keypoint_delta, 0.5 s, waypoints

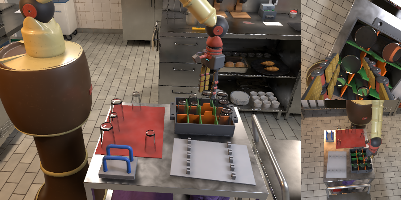R 253 581 980, 0 100 0, 43 0 -90, 51. Base. Camera 699, 0 54 84, 100 0 0

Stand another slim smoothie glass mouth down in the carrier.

R427463505503500494498499505
